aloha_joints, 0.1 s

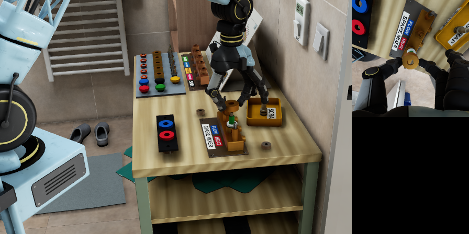R joints 20 31 1 108 0 41 10, 652 -209 135, 0 0 -100, 87 -49 0, 38, tips 0 -31 176, 30 95 176, 0 29 177, -30 94 176. Torso joints 486. Camera -374 -780 724, 70 53 -47, 58 -82 -6
[0.349, 0.539, 0.011, 1.889, -0.002, 0.714, 0.170, 0.25, 0.000, -0.031, 0.176, 0.030, 0.095, 0.176, 0.000, 0.029, 0.177, -0.030, 0.094, 0.176, 0.486]

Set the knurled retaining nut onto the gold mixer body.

[0.356, 0.545, 0.019, 1.884, -0.009, 0.713, 0.140, 0.15, 0.000, -0.017, 0.172, 0.030, 0.095, 0.176, 0.000, 0.007, 0.170, -0.030, 0.094, 0.176, 0.486]
